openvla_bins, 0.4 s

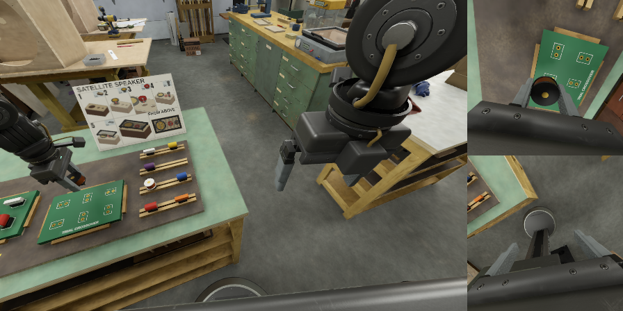R 136 41 285, 0 67 75, 100 -5 5, 110. L -508 84 560, 1 66 75, 34 70 -62, 46. Base. Camera 584, 0 -67 -75

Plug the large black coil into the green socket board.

128 128 128 128 128 128 255 81 153 118 128 128 128 83 128 128 128
